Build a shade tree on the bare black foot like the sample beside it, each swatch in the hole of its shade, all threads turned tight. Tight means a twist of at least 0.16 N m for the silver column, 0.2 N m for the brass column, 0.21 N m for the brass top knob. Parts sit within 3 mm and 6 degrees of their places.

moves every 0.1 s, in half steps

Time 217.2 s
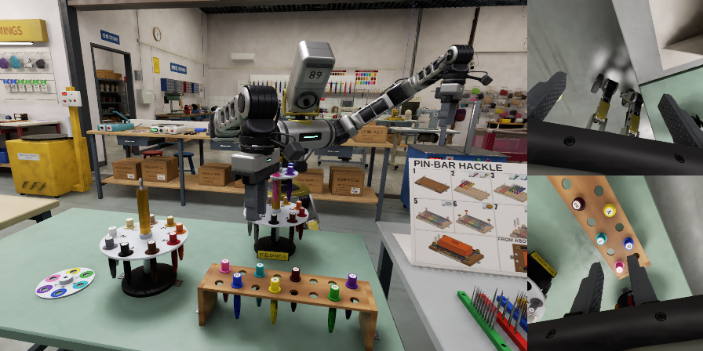C515 R496562378500600500455500411029e472522444 L652522486500600500432500426110e641494552

R500540500e500540500 L500538500e500540500
R500534500e503536499 L500534500e497538498
R500522500e507530500 L500522500e493530496
L500508500
hold
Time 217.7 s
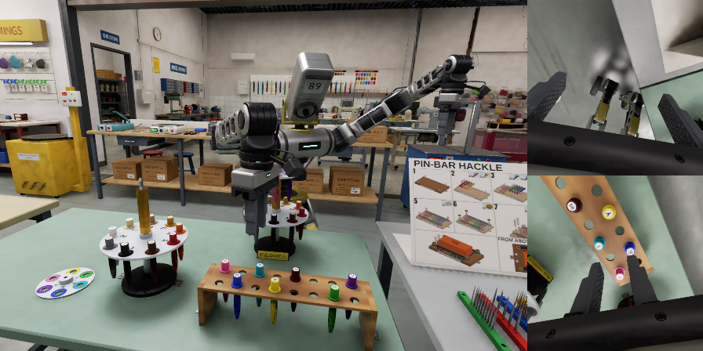C515 R496568378500600500455500411029e473531444 L652528486500600500432500426110e640503551

hold
hold
hold
R500502500 B499500500
B492500500
B481500500
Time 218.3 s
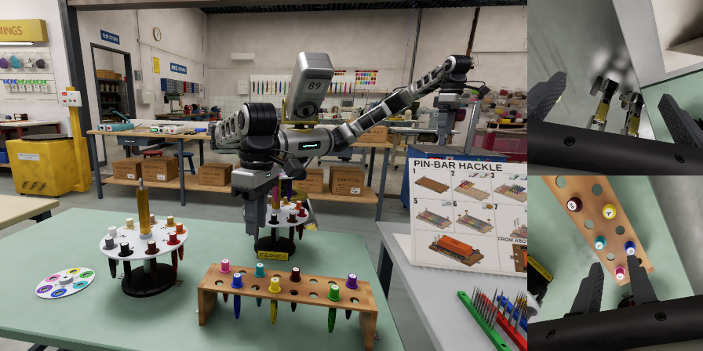C515 R495568378500600500455500411029e472530445 L652529487500600500432500426110e639502552

B469500500
B459500500
B450500500
B443500500
B438500500
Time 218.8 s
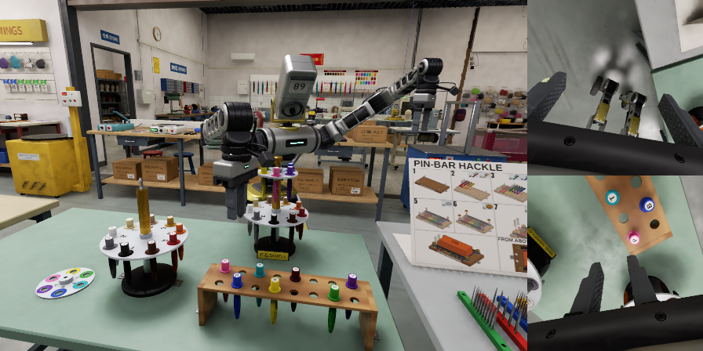C515 R483568399500600500455500411029e460530465 L639529507500600500432500426110e626502572

B436500500
B436500500
B439500500
B443500500
B449500500
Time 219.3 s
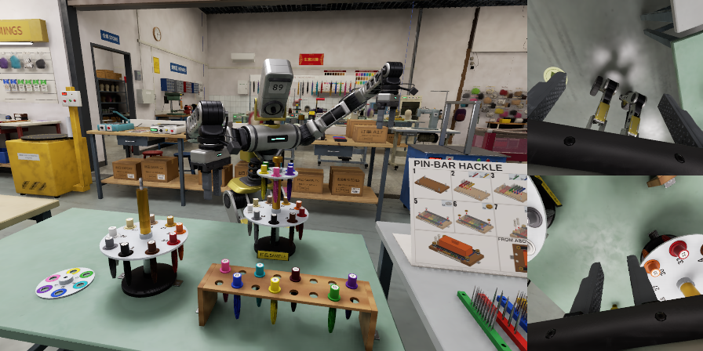C515 R464568428500600500455500411029e441530494 L620528537500600500432500426110e608502601

B457500500
B467500500
B478500500
B490500500
B499500495
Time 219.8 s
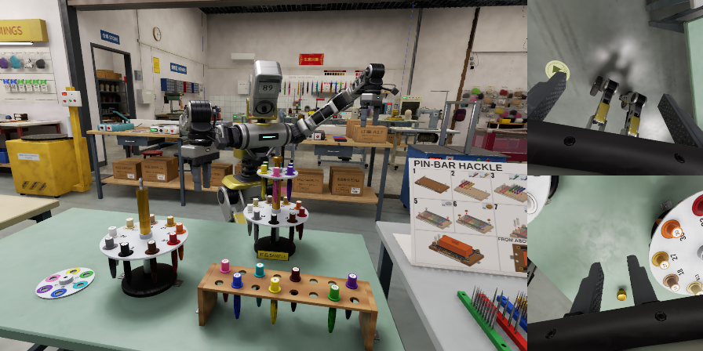C515 R455568442500600500455500411029e432530508 L611528550500600500432500426110e599502615

B502500484
B503500469
R495500501 B503500456
L497500498 B503500445
B504500437
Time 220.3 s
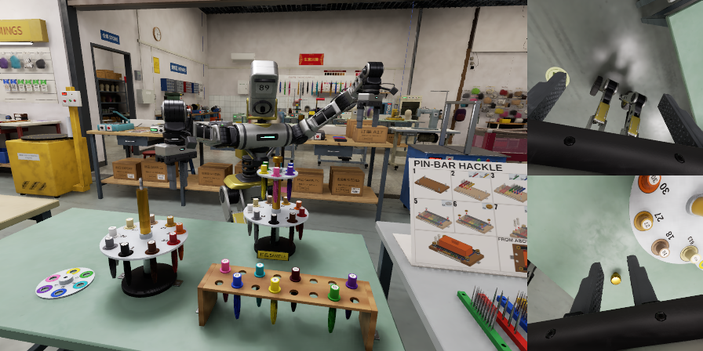C515 R433568446500600500444500417029e419531515 L602529533500600500423500436110e599502599

R497500501 L498500499 B505500431
B505499429
B505499429
B505500433
B504500440
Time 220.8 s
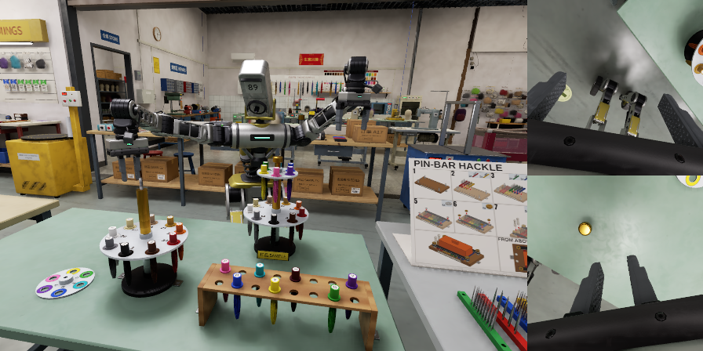C515 R390568465500600500424500435029e395531535 L577528504500600500409500459110e591502569

B503500450
R503500499 B503500462
B502500476
L503500499 B501500490
R503498499 L503500502 B505500499
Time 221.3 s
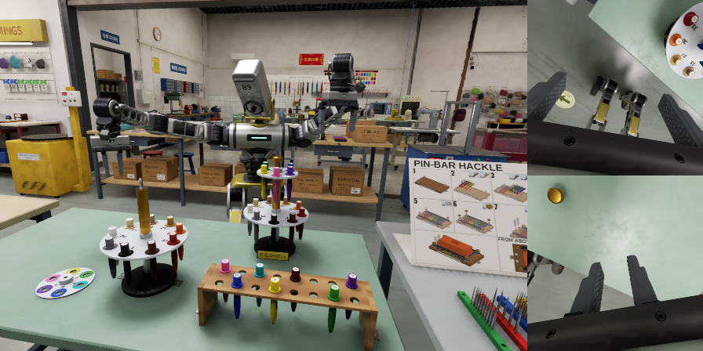C515 R373568478500600500416500445029e386531547 L562529493500600500404500470110e585502555

B516500504
B529500506
B540500508
B549500510
R501502498 B556501512
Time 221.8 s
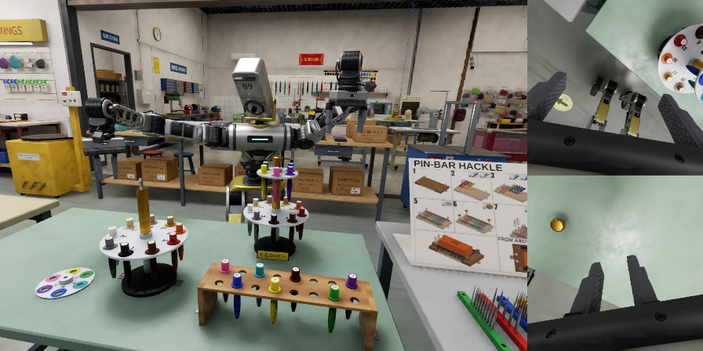C515 R377568458500600500418500443029e389530527 L566528478500600500405500468110e587502541

B561501512
B563501512
B563500513
B559500512
B554501511
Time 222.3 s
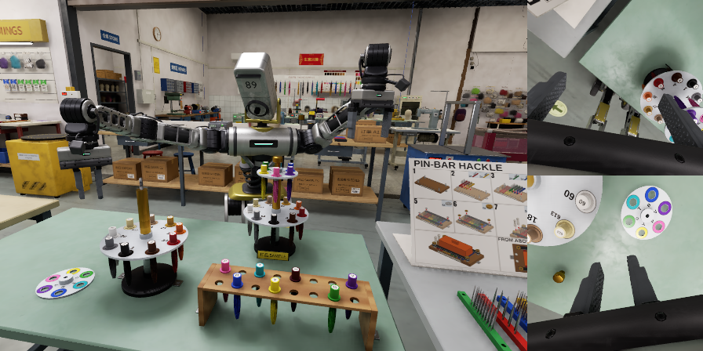C515 R387568418500600500420500439029e396530488 L575529448500600500407500463110e593502512

B546501509
B536500508
B525500505
B513500503
hold
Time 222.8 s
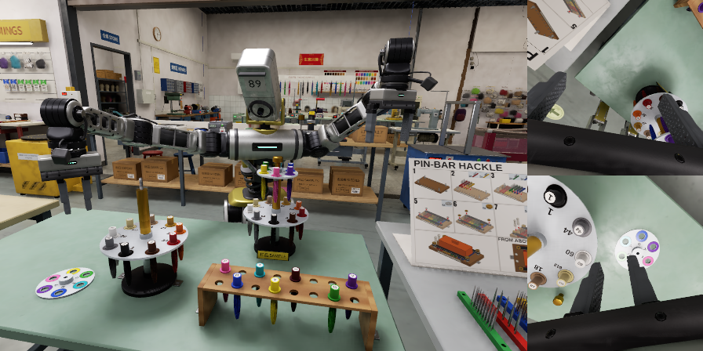C515 R394568397500600500422500437029e400530467 L580529432500600500408500461110e596502496

hold
hold
hold
hold
hold
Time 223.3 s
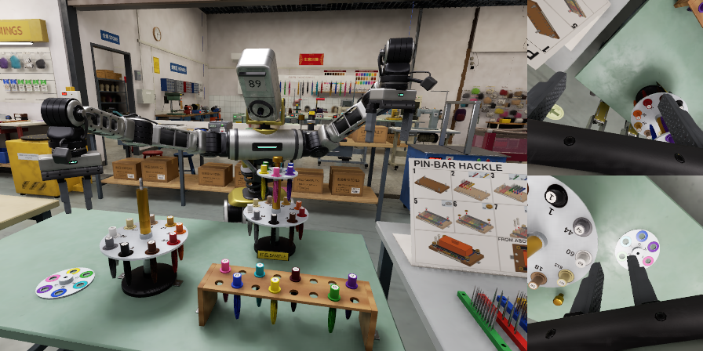C515 R393568398500600500422500437029e400530468 L580529433500600500408500461110e596502497

R488522504500496500500
R475546510500492500505
R460572516500490500500
R453588520500486500510
R450598521500484500500
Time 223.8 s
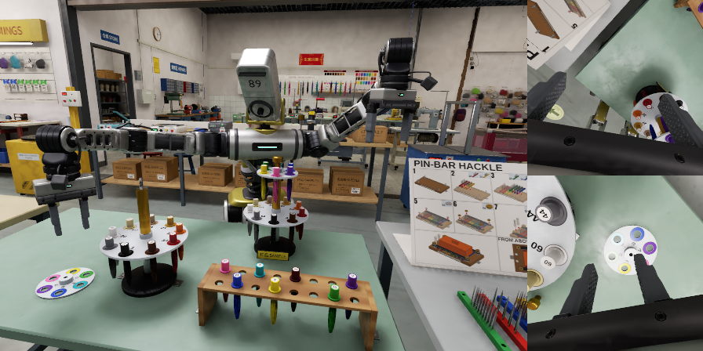C515 R386582401500600500427500431044e393537472 L580529432500600500408500461110e596502497

R448598520500484500504
R450594521500486500500
R453586520498486499500
R463566515498488499500
R475544510500492500500
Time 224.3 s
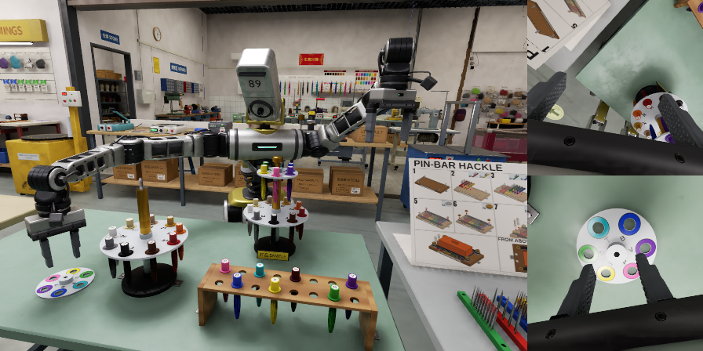C515 R372608407500600500438500422048e388547477 L580528432500600500408500461110e596502497

R488522504
hold
hold
hold
hold
R502530501
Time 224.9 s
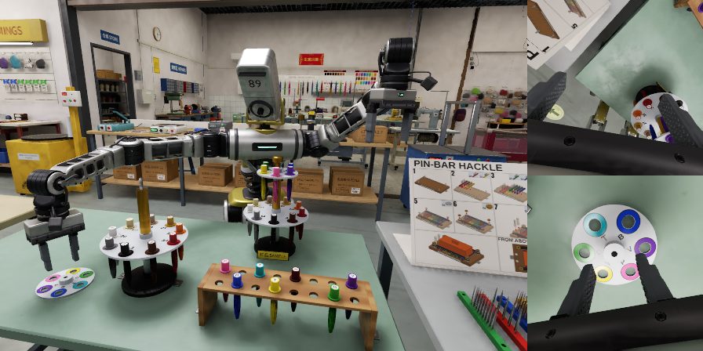C515 R371610407500600500438500421048e388548477 L580529432500600500408500461110e596502497

R501556503
R499560502
R500548500
R500526500
R500508500
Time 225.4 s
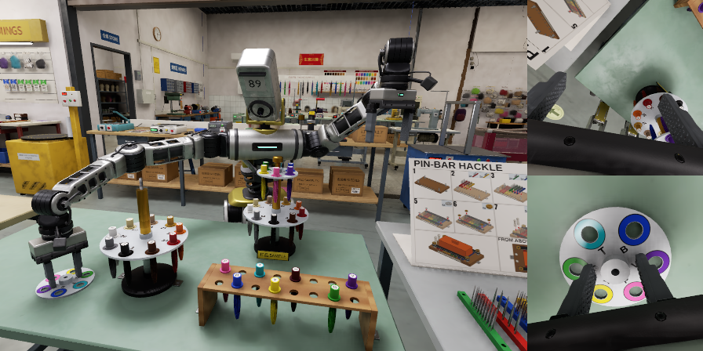C515 R371622408500600500438500421048e389553476 L580529432500600500408500461110e596502497

hold
R500500500500500500476
hold
hold
hold
hold
R500500500500500500493
R500500500500500500504
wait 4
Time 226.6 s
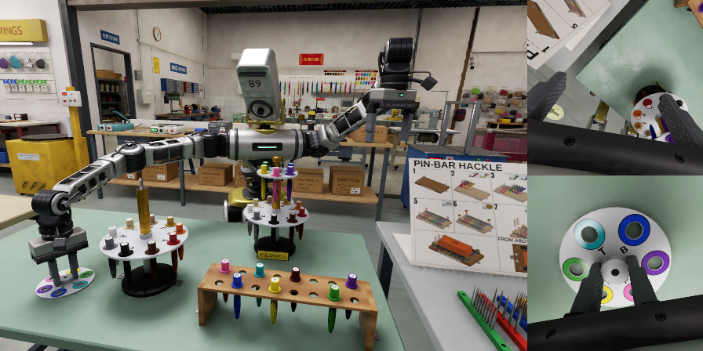C515 R371622408500600500438500421029e389553476 L580529432500600500408500461110e596502497

R500470500
R503436499500498500500
R511404502500492500500
R520386503500484500500
R528376503500474500500
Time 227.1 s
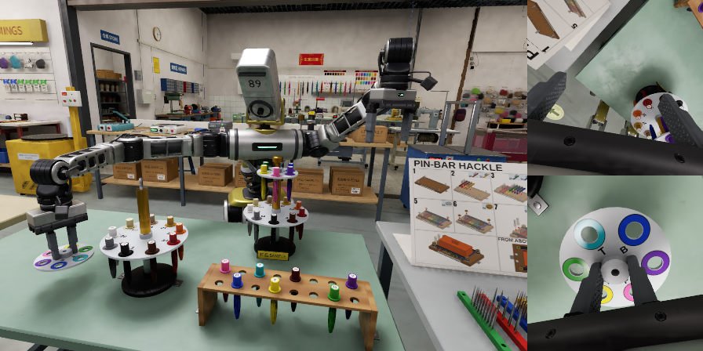C515 R374600408500600499446500416029e386546479 L580529432500600500408500461110e596502497

R537378504500466500500e499456502
R545380504502458501500e507452500
R551382505502454501500
R555384505500450500500
R556388504501448498500
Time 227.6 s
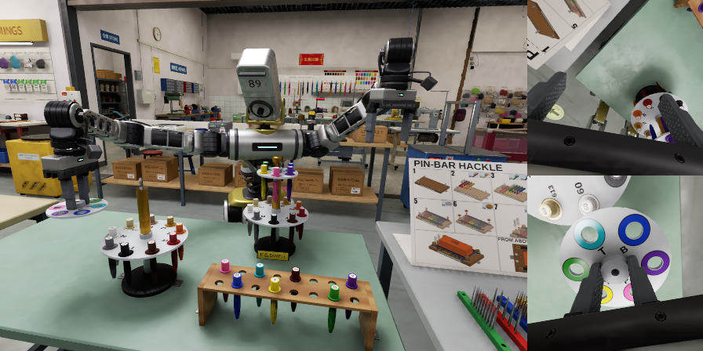C515 R388567409500600499486499401029e388534479 L580529432500600500408500461110e596502497

R556388504501448498500
R555392505500450500500
R550412507500454500500e531448491
R546440505500458500500e526448495
R561470504500444500500e517456506
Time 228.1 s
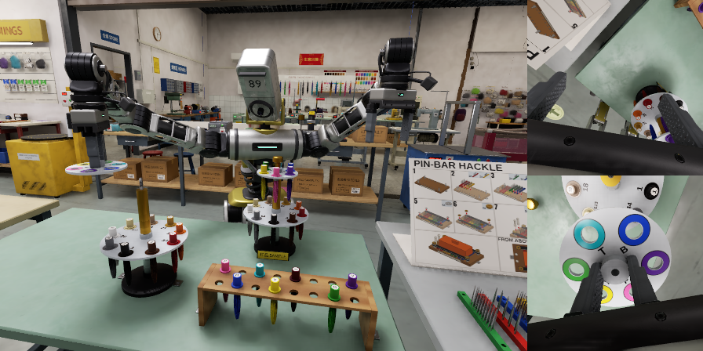C515 R400544410500600500527500404029e396521475 L580529432500600500408500461110e596502497

R580494507500426500500e511466509
R591508508500418500500e507482504
R588516509500420500500e508496495
R566520507501438498500
R540520503501462498500
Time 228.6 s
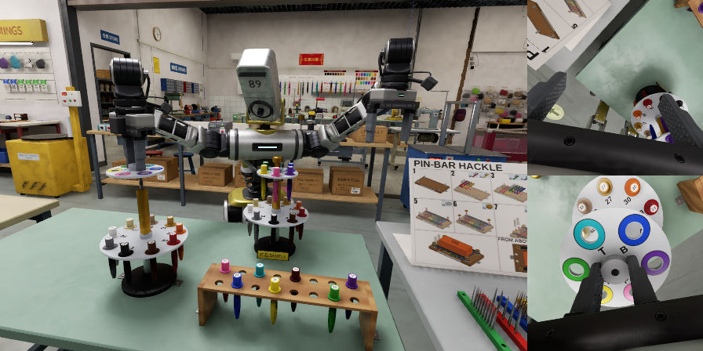C515 R423547412500600500584500446029e399516476 L581529432500600500408500461110e596503497

R518512501500484500500
R504504500500496500500
hold
hold
hold
hold
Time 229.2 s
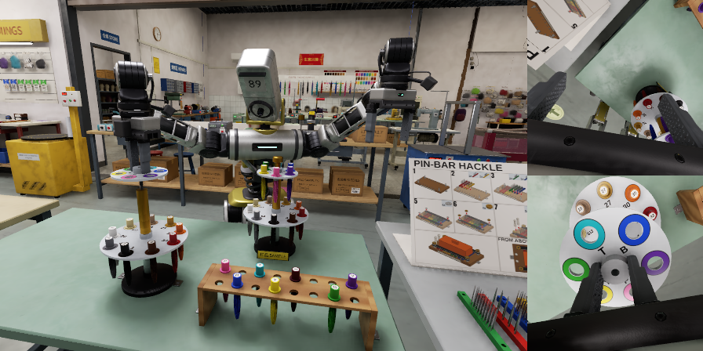C515 R424548413500600500586500449029e399517475 L580529432500600500408500461110e596503497

R499502502
R499506502
R500508500
R500508500
R500510500
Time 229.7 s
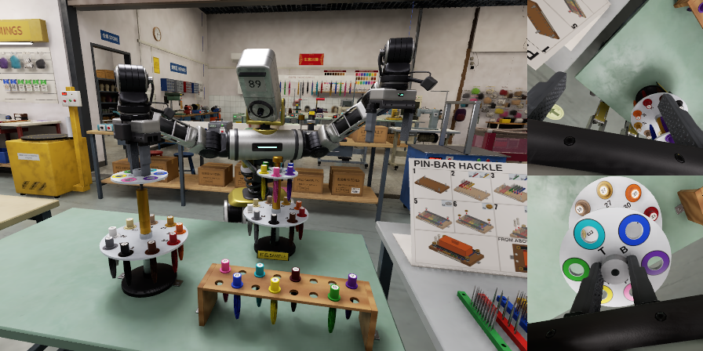C515 R424550413500600500586500449029e398518475 L580529432500600500408500461110e596503497

R500510500
R500508500
R500508500498500499500
R500510500
R500510500
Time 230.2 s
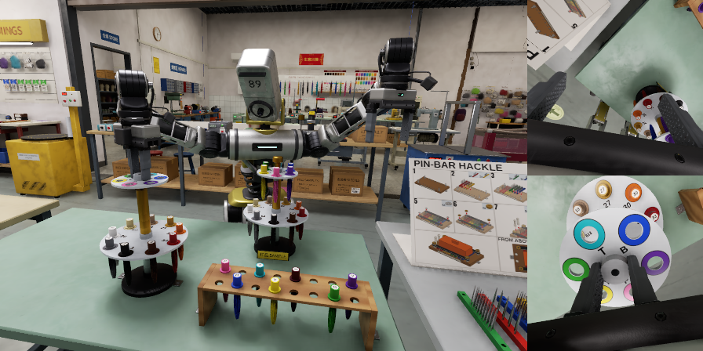C515 R424552413500600500586500449029e397519476 L580529432500600500408500461110e596503497

R500508500
R500508500
R500510500
R500510500
R500510500
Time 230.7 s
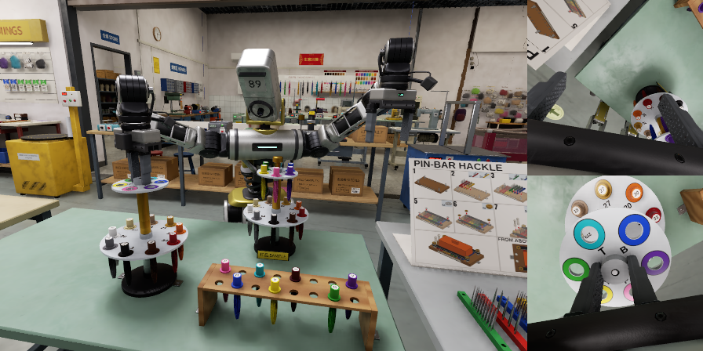C515 R424555413500600500586500449029e396520476 L580529432500600500408500461110e596503497

R500508500
R500508500
R500508500
R500510500
R500510500
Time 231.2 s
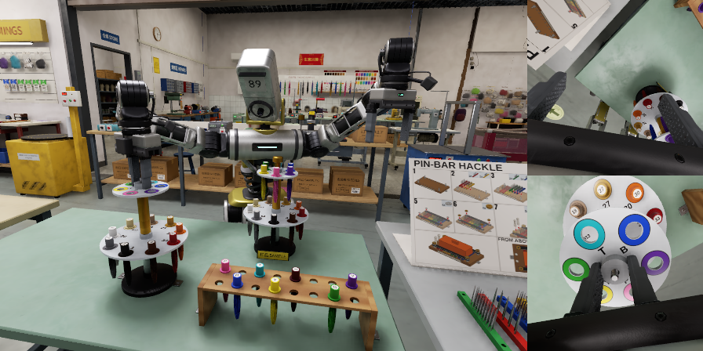C515 R424558413500600500586500449029e395521476 L580529432500600500408500461110e596503497

hold
R500500500
hold
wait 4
R500500500500500500519
hold
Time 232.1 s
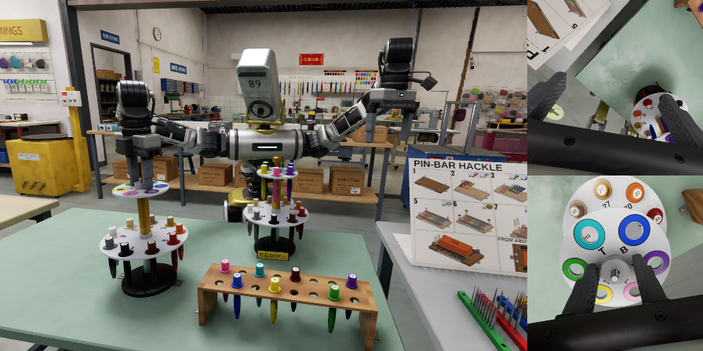C515 R424558413500600500586500449048e395521476 L580529432500600500408500461110e596503497

hold
hold
R499490502
R499466502
R505448503
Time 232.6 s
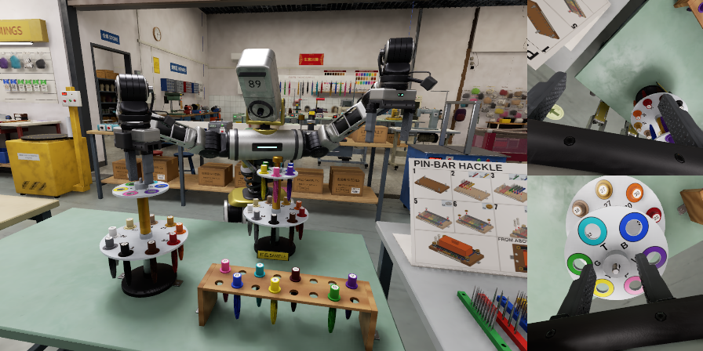C515 R424553413500600500586500449048e396520476 L580529432500600500408500461110e596503497

R518450509500498500500
R531470521
R547502542500496500500
R552532564500494500500
R541550583500494500500
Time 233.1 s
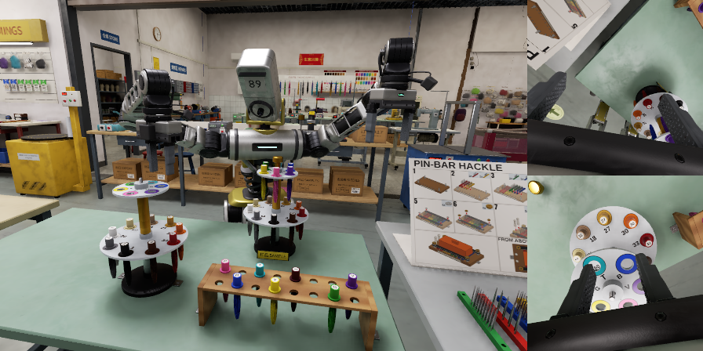C515 R435552424500600499588500453048e395519478 L580529432500600500408500461110e596503497

R520560594500494500500
R498572592501494498500
R479582585503494499500
R467588578503494499500
R460590574501494498500
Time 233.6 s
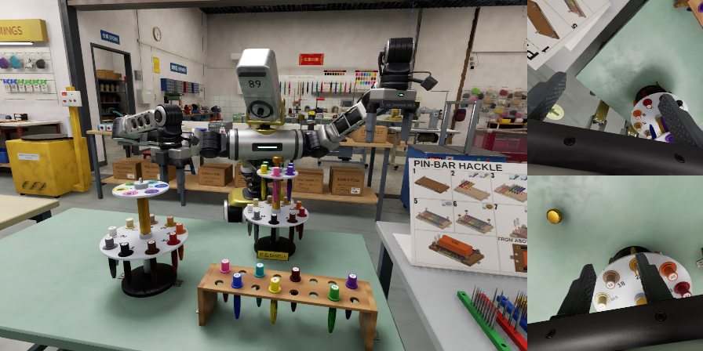C515 R431573448500600499591500458048e380533492 L580529432500600500408500461110e596503497

R453590570500494500500
R449588565502494501503
R448588562502494501500
R446586561500494500500e485570601
R445582556500494500500e495572605
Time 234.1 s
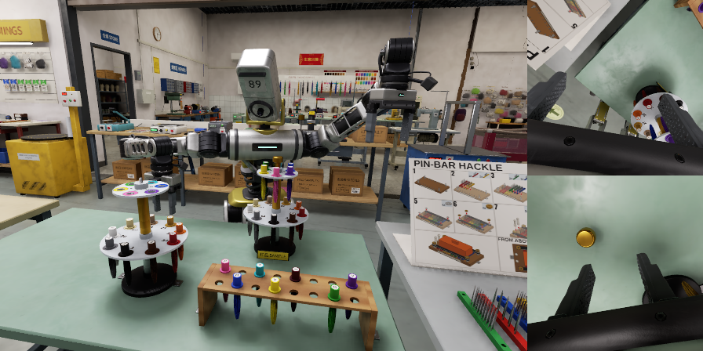C515 R417598466500600499593500463051e371552517 L580529432500600500408500461110e596503497

R452572548e504558594
R464556536502498501500
R474536524502498501500
R489516510
hold
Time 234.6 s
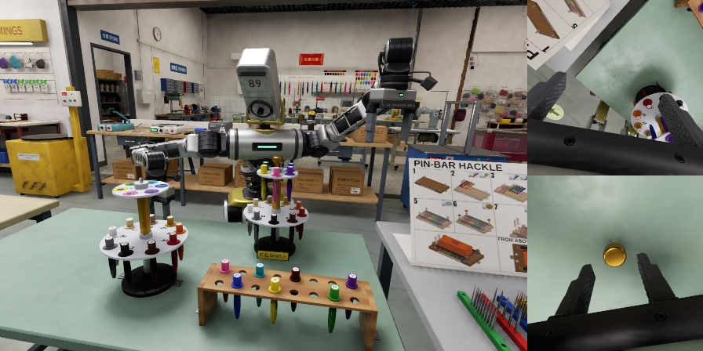C515 R410609473500600500594500465051e373561534 L580529432500600500408500461110e596502497

R500500500
hold
R500510500
R500536500
R500556500
R500556500
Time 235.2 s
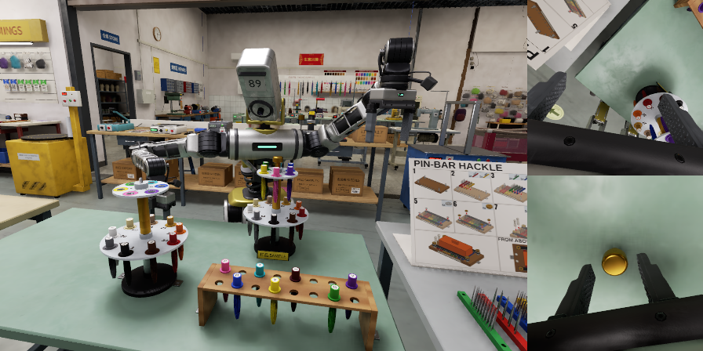C515 R410616473500600500594500465051e373560534 L580529432500600500408500461110e596502497

R500540500e497488498
R500520500e497488498
hold
hold
hold
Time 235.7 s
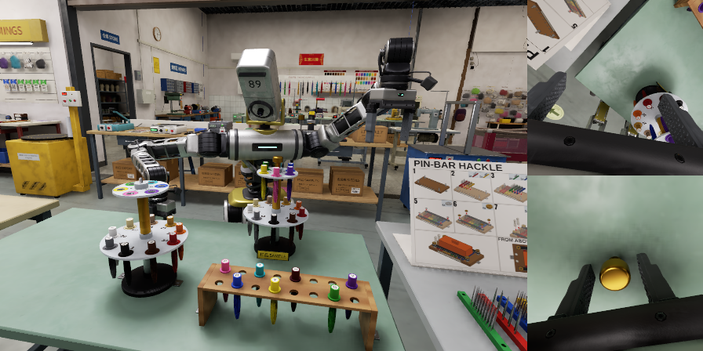C515 R410621473500600500594500465051e372558534 L580529432500600500408500461110e596503497

R500500500500500500475
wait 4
R500500500500500500494
hold
hold
R501472498500498500500
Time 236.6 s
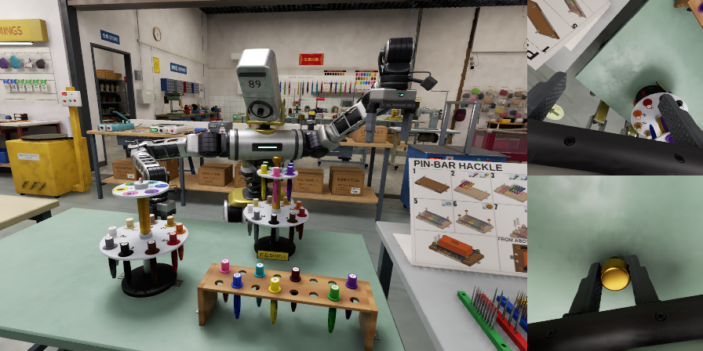C515 R410621473500600500594500465031e372558534 L580529432500600500408500461110e596503497

R505440496500492500500
R517416484500468500500
R529402471500442500500
R541404459500422500500
R547414454500410500500
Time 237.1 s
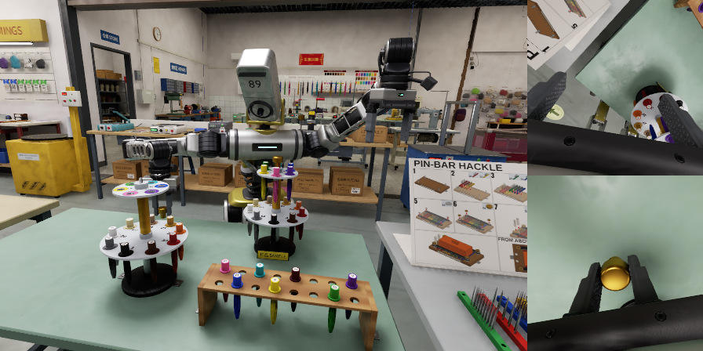C515 R416599467500600500600500504031e371554523 L580529432500600500408500461110e596503497

R547418449500404500500
R547418446500402500500
R547420446500404500500e526440415
R543420444500404500500
R540418442500402500500
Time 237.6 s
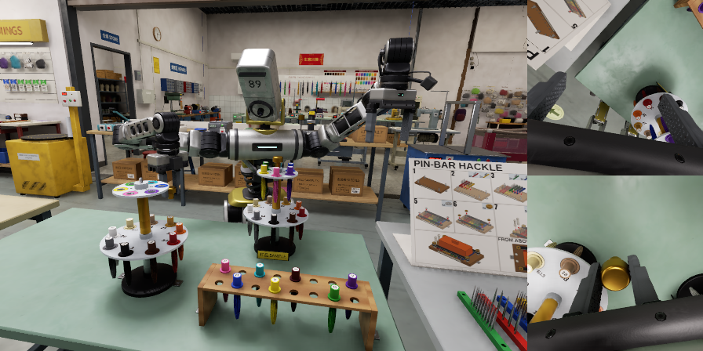C515 R430574450500600500549500587031e376538499 L580529432500600500408500461110e596503497

R538420441500402500500
R533420438500402500500
R527422437500404500500e546450448
R519432439498410499500e545454457
R510442441498414499500e541464464
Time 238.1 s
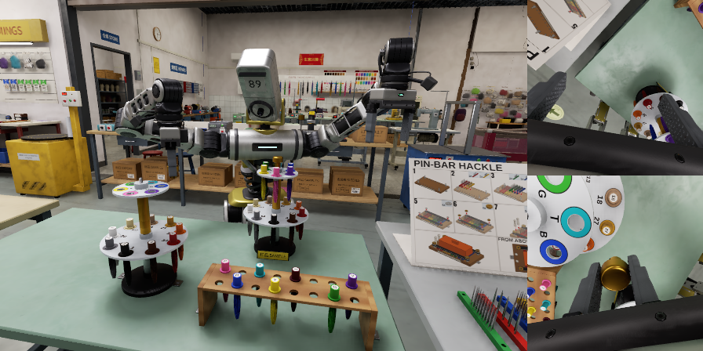C515 R437553433500600500463500593031e388525483 L580529432500600500408500461110e596503497

R498454438500410500500e538466472
R486462435499406502500e539462479
R473464437497402501500e532472482
R462464444498404499500e528484482
R459470456500416500500e525480490
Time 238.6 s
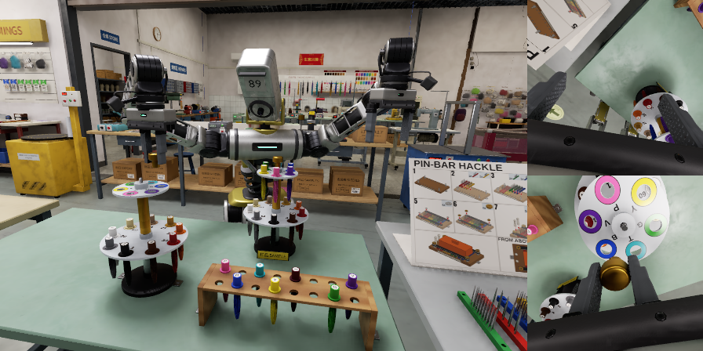C515 R432544418501600500407501538031e398517476 L580529432500600500408500461110e596502497

R461476467499430502500e519482495
R469480479497444501500
R476488485499460502500
R486494492499478502500
hold
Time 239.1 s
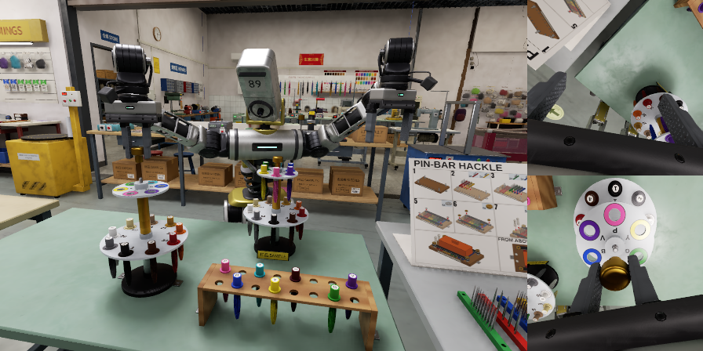C515 R424539413500600500400500492031e401514474 L580529432500600500408500461110e596503497

hold
hold
R500518500
R500536500
R499542502
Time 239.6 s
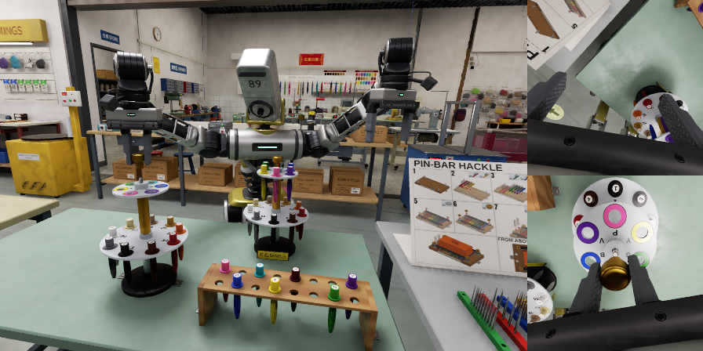C515 R424544413500600499400500492031e400516475 L580529432500600500408500461110e596503497

R499538502
R500522500501500498500
hold
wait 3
R501500498
R501502498
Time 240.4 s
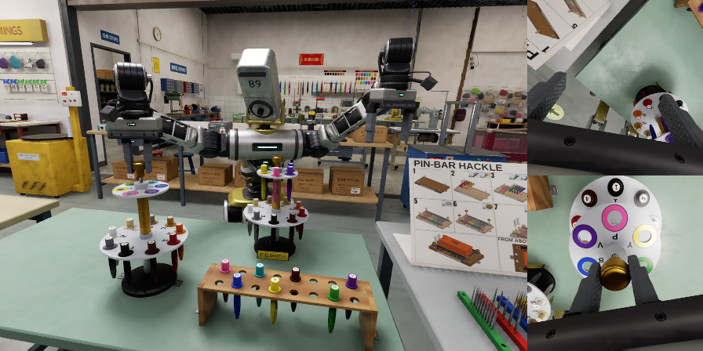C515 R424548413501600500400501492031e398519475 L580529432500600500408500461110e596503497

R501504498
R500506500
R500506500
R500506500
R500506500
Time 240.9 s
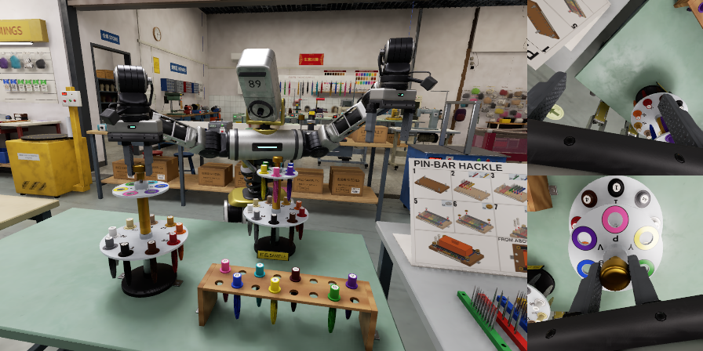C515 R424550412500600500400500492031e397519475 L580529432500600500408500461110e596503497

R500508500
R500508500
hold
R500502500
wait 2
R500502500500550500500
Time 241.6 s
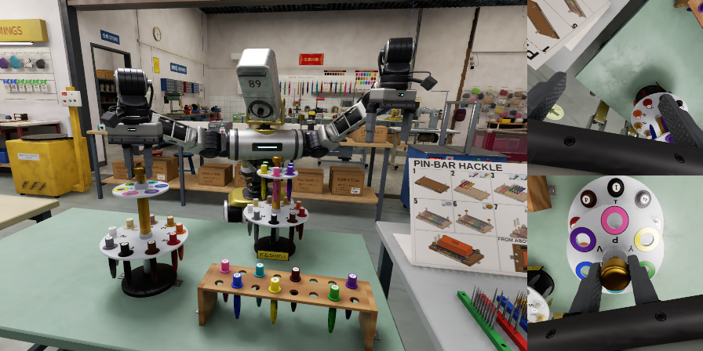C515 R424551412501600500400501492031e397520475 L580529432500600500408500461110e596503497

R500502500500600500500e501492503
R500502500500616500500
R500502500500618500500
R501502498500620500500e502490504
R503502499500618500500
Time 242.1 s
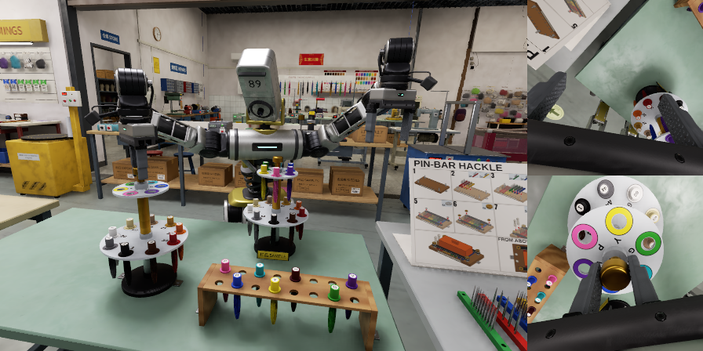C515 R424551413500600500443500582031e397518476 L580529432500600500408500461110e596503497

R503502499500618500500
R501502498500618500500
R501502498500618500500e503492502
R503502499500618500500
R503502499500618500500e504488505
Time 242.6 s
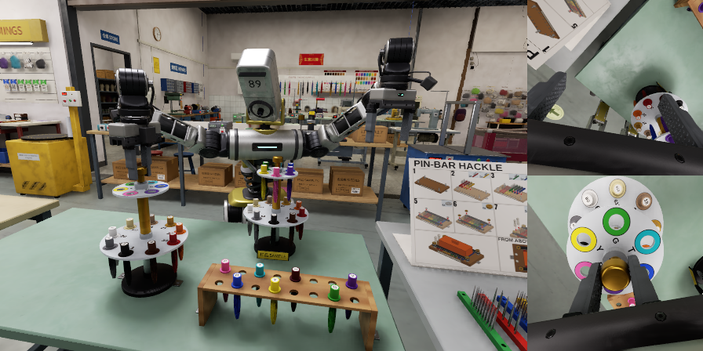C515 R424551413499600500549501587031e398516477 L580529433500600500408500461110e596503497

R501502498500618500500
R501502498498620499500
R501502498498620499500e504488505
R501502498500618500500
R501502498500618500500
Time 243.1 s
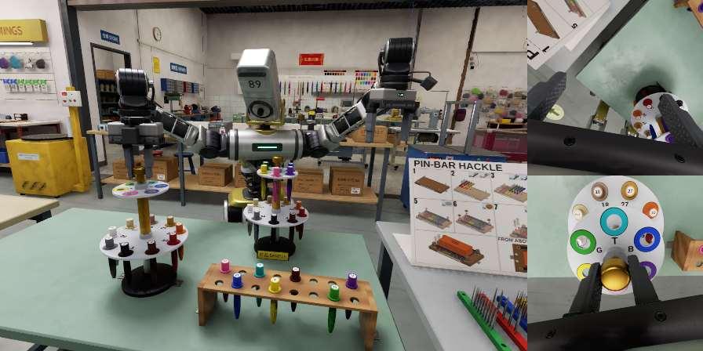C515 R424551413499600500600501493031e399513478 L580529433500600500408500461110e596503497

R501502498498618499500
R501502498498618499500e504486505
R501502498500618500500
R501502498500618500500
R501502498498618499500e497502501
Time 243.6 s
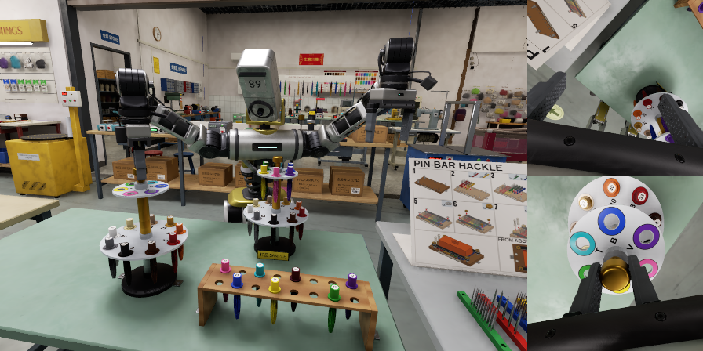C515 R424551413499600500538501407031e400510479 L580528432500600500408500461110e596503497

R501504498498610499513
R499504497498570499500
hold
R499504497500504500500
hold
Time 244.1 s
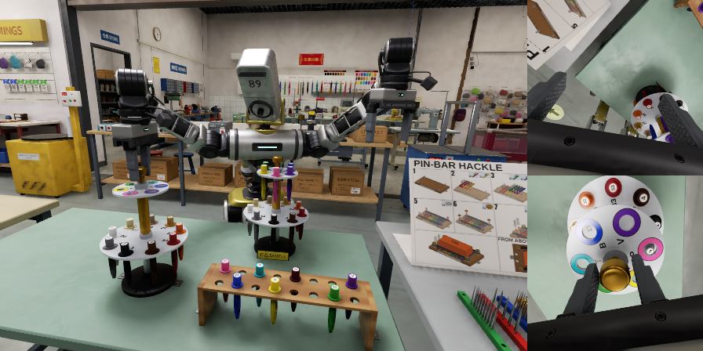C515 R424552412500600501485501401044e400510479 L580529432500600500408500461110e596503497

R500500500
R501498503498490499500
R500498500498450499500
R500500500500406500500
R500502500500386500500
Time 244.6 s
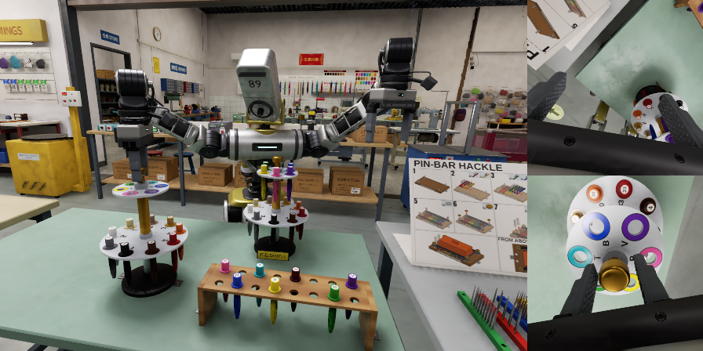C515 R424552412500600500522500402044e399512478 L580529432500600500408500461110e596503497

R500500500500382500500e497508498
R500500500500382500500
R500498500500382500500
R498500499500382500500
R498502499500382500500
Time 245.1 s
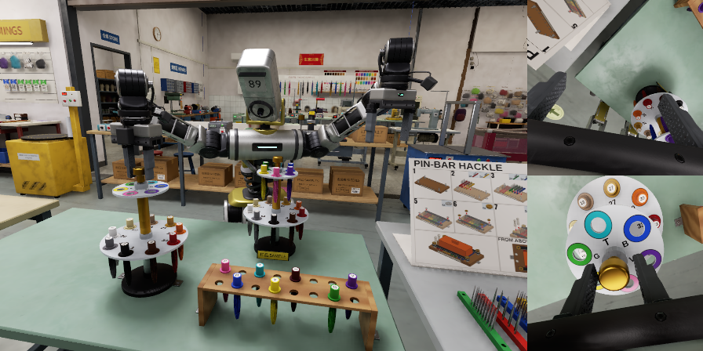C515 R424552412500600500597500477044e398515477 L580529432500600500408500461110e596503497

R500500500500382500500e498504499
R500500500500382500500
R502498501500380500500
R500502500500382500500
R500502500500382500500
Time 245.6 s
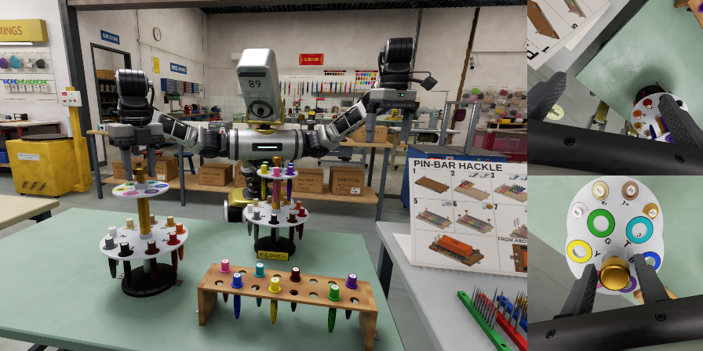C515 R424552412500600500563500578044e397517476 L580529432500600500408500461110e596503497

R500500500500382500500e498504499
R500500500500382500500
R500500500500382500500
R500500500500382500500
R500500500500382500500e501502498
